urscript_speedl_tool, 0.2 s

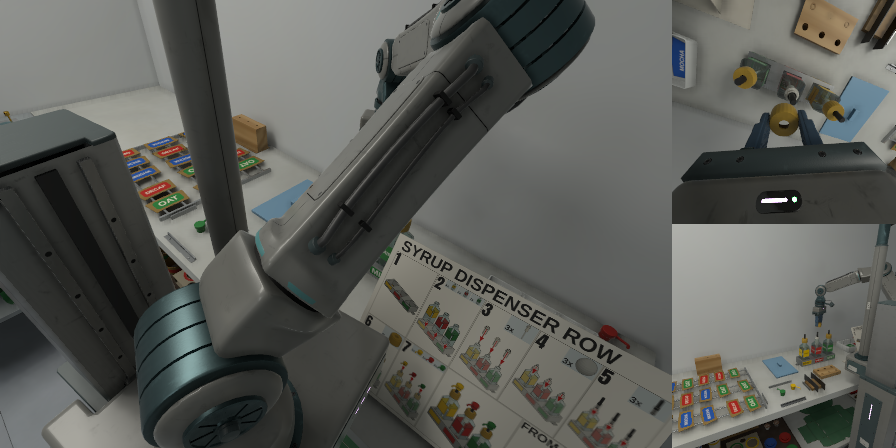R 124 380 650, 0 100 0, -96 0 27, 39. Base. Camera 648, 4 64 76, 100 -6 0

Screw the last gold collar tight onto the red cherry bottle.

speedl(in_tool([0.014, 0.059, 0.020, 0.00, 0.02, -0.92]), a=5)
rq_move(188)
set_base([0.000, 0.000, 0.00])
